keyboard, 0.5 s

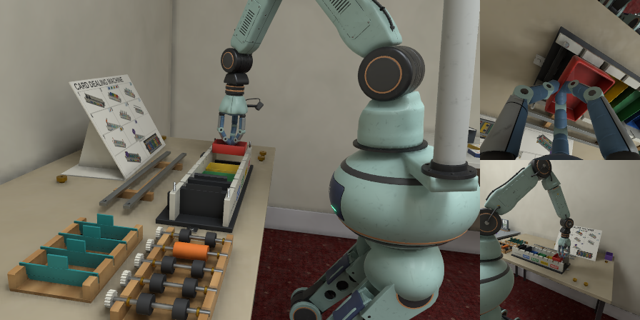R -9 271 1148, 0 100 1, -15 1 -99, 0, tips 0 -9 146, 5 4 146, -5 4 145. Base. Camera 368, 2 28 96, 100 -7 0

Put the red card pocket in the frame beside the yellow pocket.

> f35 z18 thumb 0 -1 0
